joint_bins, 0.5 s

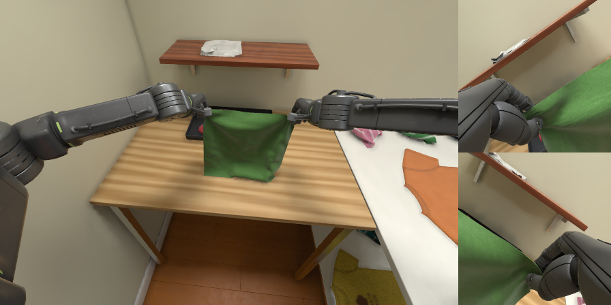R joints 114 39 -124 101 42 -41 96, 644 -136 1117, 32 18 -93, 94 0 33, 0, tips 12 40 101, 14 48 105, 3 46 104, -10 42 103, -24 43 92. L joints 87 44 -87 101 40 -55 73, 646 133 1118, 32 -18 -93, -94 1 -33, 0, tips 14 -43 101, 19 -47 107, 3 -37 102, -10 -38 102, -23 -40 92. Torso joints 798. Base. Head 6 45. Camera 136 8 1471, 71 7 -70, 10 -100 0

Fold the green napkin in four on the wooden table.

109 106 124 81 136 152 120 0 128 128 128 128 128 128 128 128 128 128 128 128 128 128 128 121 106 121 80 133 154 114 0 128 128 128 128 128 128 128 128 128 128 128 128 128 128 128 129 128 128 128 128 128
